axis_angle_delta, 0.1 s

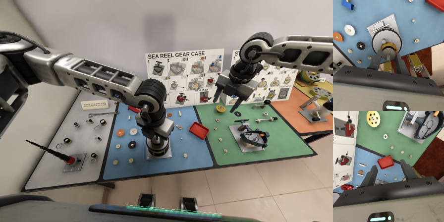R 439 -203 982, 0 0 -100, -68 -73 0, 64. L 303 55 924, 0 0 -100, -43 -90 0, 36. Base. Head 4 50. Camera 117 5 1306, 64 5 -77, 7 -100 0

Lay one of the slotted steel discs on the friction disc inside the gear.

right rotation: -0.58 0.78 -0.25 0.1
left position: 0.0 0.0 -0.6; gripper: 2.6
base: 0.0 0.0 0.0
